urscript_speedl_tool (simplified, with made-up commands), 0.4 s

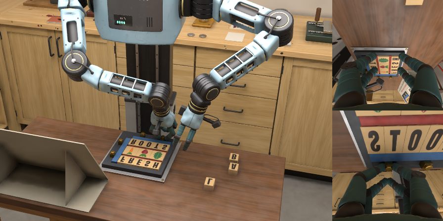R -1 944 1405, 8 94 35, -96 -2 28, 9, tips 18 -10 130, 19 15 131, -19 5 130, -19 -5 130. L 59 862 1245, -31 95 8, -28 -1 -96, 45, tips 19 31 131, 19 -31 131, -19 -31 131, -19 31 131. Base. Camera 991, 0 51 86, 100 0 0

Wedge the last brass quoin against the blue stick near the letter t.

right: speedl(in_tool([0.000, 0.001, 0.003, 0.00, 0.00, 0.00]), a=5)
right: rq_move(247)
right: set_thumb([0.000, -0.063, 0.033])
right: set_index([0.000, 0.096, 0.058])
right: set_middle([0.000, 0.079, 0.058])
right: set_ring([0.000, -0.079, 0.057])
left: speedl(in_tool([0.000, 0.000, 0.000, 0.00, 0.00, 0.00]), a=5)
left: rq_move(151)
left: set_thumb([0.000, 0.000, 0.000])
left: set_index([0.000, 0.000, 0.000])
left: set_middle([0.000, 0.000, 0.000])
left: set_ring([0.000, 0.000, 0.000])
set_base([0.000, 0.000, 0.000])
